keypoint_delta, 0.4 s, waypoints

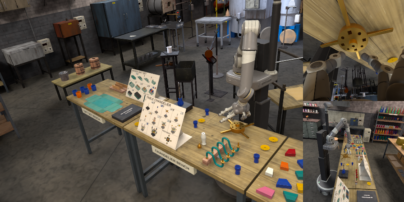R 494 997 1503, -3 92 38, -100 -5 5, 43, tips 0 -34 176, 30 125 157, 0 32 178, -30 125 156. Base. Camera 1958, -6 46 89, 99 14 0

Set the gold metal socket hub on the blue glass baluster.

R499512500504500498504501498t500500500i500500500m500501500r500501500 B500500500
